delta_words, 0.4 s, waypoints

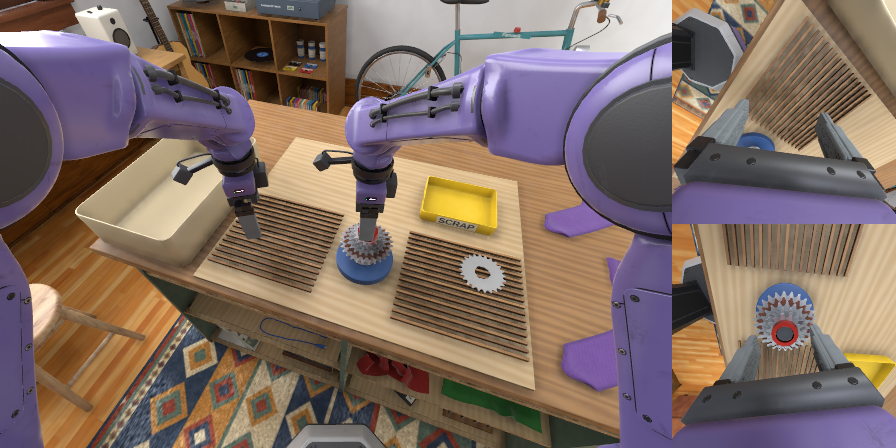R 62 451 391, 0 100 0, 6 0 100, 70. L -170 442 401, 0 100 0, -20 0 98, 94. Base. Head 0 50. Camera 1431, 0 77 64, 100 0 0

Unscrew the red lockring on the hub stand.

R right 6 down 12 tipaway 0 close 8 L right 0 B500500500
